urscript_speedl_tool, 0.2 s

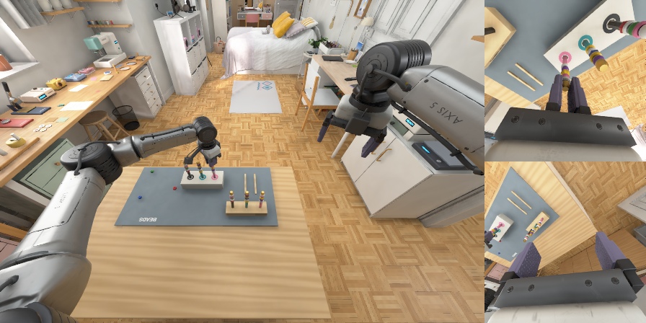R 256 273 308, 0 100 0, 85 0 -53, 94. L -136 533 471, 0 100 0, -66 0 75, 13. Base. Camera 704, 0 75 66, 100 0 0

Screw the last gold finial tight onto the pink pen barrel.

speedl(in_tool([0.000, 0.000, 0.000, 0.00, 0.00, 0.00]), a=5) # right
rq_move(0) # right
speedl(in_tool([-0.002, 0.001, 0.000, 0.00, -0.01, 1.99]), a=5) # left
rq_move(255) # left
set_base([0.000, 0.000, 0.00])
